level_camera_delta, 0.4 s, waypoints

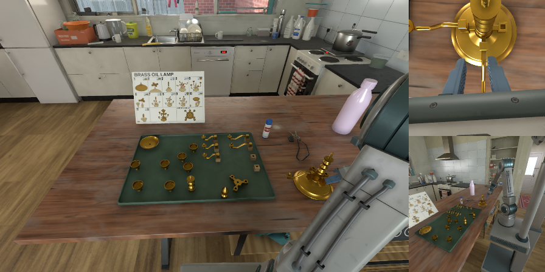R 457 525 380, -9 91 40, 98 1 19, 30. Base. Camera 1542, 0 65 76, 100 0 0

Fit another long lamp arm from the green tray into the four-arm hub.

R438477538480455492500 B500500500
